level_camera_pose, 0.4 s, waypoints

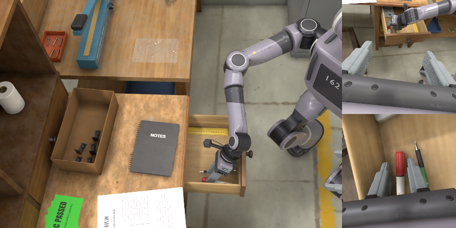R 30 1496 616, -48 85 -23, 10 31 94, 32. L 374 1152 480, -73 57 38, 40 -8 91, 94. Camera 1534, -7 86 51, 100 8 0
R508874404452585477510531594032 L594788370427557538540492591094

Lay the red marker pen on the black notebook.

R506878403451584477508531595000
